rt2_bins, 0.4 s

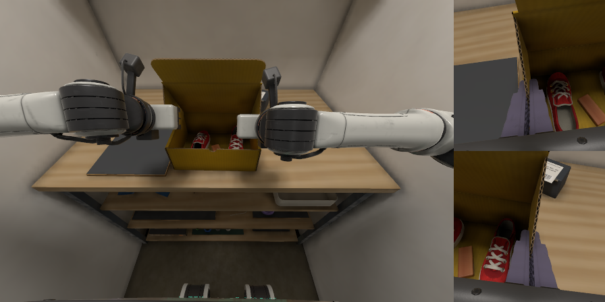R 525 -83 991, 82 -1 -57, 0 -100 1, 2. L 525 170 1001, 79 0 -62, 0 -100 1, 3. Base. Camera 150 1 1267, 69 1 -72, 1 -100 0

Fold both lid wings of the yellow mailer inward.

0 126 127 122 126 115 131 250 125 129 122 131 115 125 246 128 128 128
